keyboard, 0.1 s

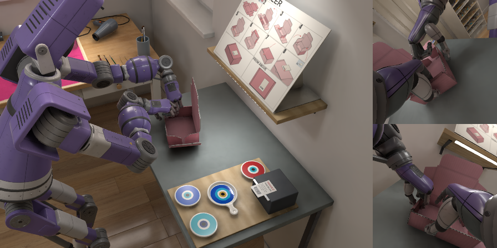R -80 1026 1213, 29 91 30, 93 -35 13, 43, tips 15 7 125, 15 87 126, 6 44 74, -10 40 66. L -49 1061 1273, 22 97 -14, -20 18 96, 0, tips 15 -37 123, 16 -55 124, 6 -45 59, -10 -44 55. Base. Camera 1891, 0 66 75, 100 0 0

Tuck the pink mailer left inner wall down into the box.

R> d4 w1 x15 thumb 0 -1 -1 index 0 2 0
